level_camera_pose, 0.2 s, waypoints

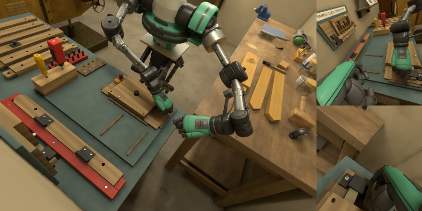R 164 664 503, 3 100 3, 84 -1 -55, 1, tips 17 34 106, 18 56 108, 6 43 70, -10 41 62, -22 40 56. L 216 526 341, -4 93 36, 100 3 3, 12, tips 18 -28 107, 18 -66 108, 7 -44 74, -10 -40 66, -21 -39 59. Base. Camera 1515, 16 77 62, 98 -21 0
R541666376503600503584499445001t500500500i500500500m500500500r500500500l500500500 L554631335496593536600503503012t500500500i500500500m500500500r500500500l500500500 B500500500

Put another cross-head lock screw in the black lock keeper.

R541667376503600503584499445000t500501499i500497499 Lt500500501i500501501l500500499
